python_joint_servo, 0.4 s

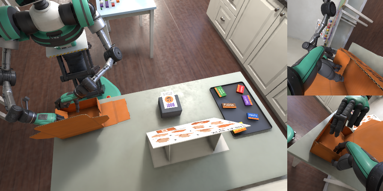R joints 50 27 -36 78 74 -80 -62, 554 -111 54, 9 1 -100, 6 100 2, 30, tips 14 39 123, 24 84 125, 6 84 125, -9 41 61, -21 39 57. L joints 39 18 -30 94 78 -74 -83, 504 -23 107, 36 -39 -85, 37 89 -26, 86, tips 15 4 125, 24 -97 126, 6 -97 125, -10 -41 66, -21 -39 60. Torso joints 255. Base. Camera 1030 303 927, -50 11 -86, 28 96 -4
right.servo_j([0.866, 0.475, -0.625, 1.366, 1.297, -1.395, -1.090])
right.gripper.move(0.030)
right.move_thumb(0.014, 0.039, 0.123)
right.move_index(0.024, 0.084, 0.125)
right.move_middle(0.006, 0.084, 0.125)
right.move_ring(-0.009, 0.041, 0.061)
right.move_little(-0.021, 0.039, 0.057)
left.servo_j([0.676, 0.322, -0.531, 1.640, 1.360, -1.286, -1.448])
left.gripper.move(0.086)
left.move_thumb(0.015, 0.004, 0.125)
left.move_index(0.024, -0.097, 0.126)
left.move_middle(0.006, -0.097, 0.125)
left.move_ring(-0.010, -0.041, 0.066)
left.move_little(-0.021, -0.039, 0.060)
torso.move(0.255)
base.move(0.000, 0.000, 0.000)

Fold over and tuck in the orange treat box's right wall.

right.servo_j([0.868, 0.471, -0.629, 1.353, 1.294, -1.397, -1.095])
right.gripper.move(0.027)
right.move_thumb(0.015, 0.040, 0.122)
right.move_index(0.024, 0.082, 0.125)
right.move_middle(0.006, 0.083, 0.125)
right.move_ring(-0.010, 0.041, 0.062)
left.servo_j([0.673, 0.215, -0.590, 1.563, 1.366, -1.229, -1.541])
left.move_index(0.024, -0.096, 0.126)
left.move_middle(0.006, -0.098, 0.125)
left.move_ring(-0.010, -0.041, 0.067)
left.move_little(-0.021, -0.039, 0.059)
